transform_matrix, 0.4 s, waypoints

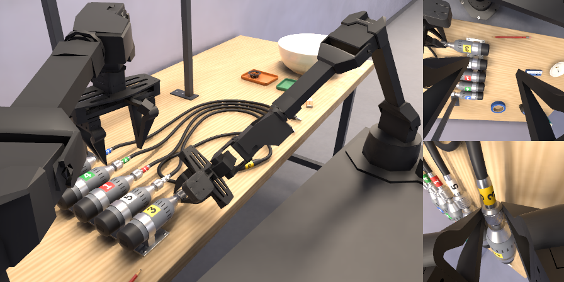R 361 12 47, 60 33 -73, -74 -12 -66, 24. L 303 186 284, 1 4 -100, 0 100 4, 66. Camera -145 470 613, 57 -63 -53, -75 -66 0
right matrix: 0.306 -0.740 0.599 0.361 -0.936 -0.120 0.330 0.012 -0.172 -0.662 -0.729 0.047; gripper: 0.024
left matrix: -1.000 -0.001 0.011 0.303 0.000 0.999 0.041 0.186 -0.011 0.041 -0.999 0.284; gripper: 0.066

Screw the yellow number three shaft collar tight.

right matrix: 0.219 -0.932 0.287 0.361 -0.948 -0.134 0.289 0.012 -0.231 -0.336 -0.913 0.047; gripper: 0.019
